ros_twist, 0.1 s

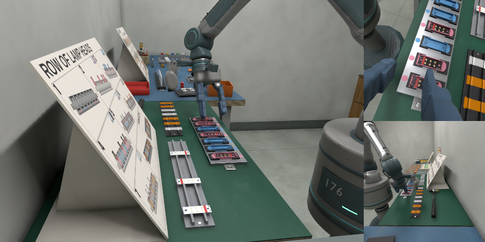R 382 -349 32, 11 49 -87, 97 -25 -2, 49. Base. Camera 783 357 310, -39 -85 -35, -91 40 2

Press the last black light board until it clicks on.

twist: {linear: {x: 0.003, y: 0.007, z: 0.009}, angular: {x: 0.00, y: 0.00, z: 0.00}}
gripper: {position: 0.049}
cmd_vel: {linear: {x: 0.000, y: 0.000}, angular: {z: 0.00}}
